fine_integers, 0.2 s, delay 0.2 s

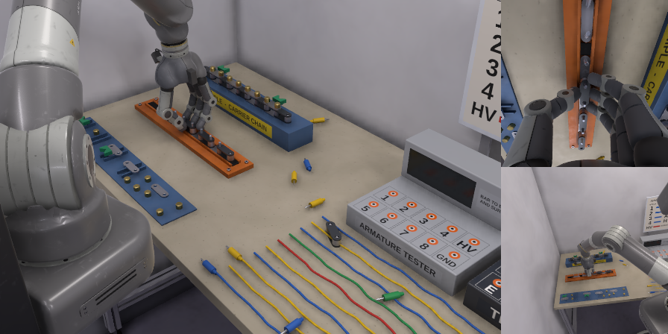R 629 304 844, 7 -2 -100, 96 -26 7, 12, tips 0 -18 175, 30 14 177, 0 18 179, -30 15 177. Camera -289 -621 1557, 65 52 -55, 61 -79 -3
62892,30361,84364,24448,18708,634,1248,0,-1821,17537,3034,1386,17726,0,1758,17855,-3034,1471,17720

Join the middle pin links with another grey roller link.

62903,30391,84212,24446,18708,636,974,0,-1921,17537,3034,1287,17726,0,1658,17855,-3034,1371,17720
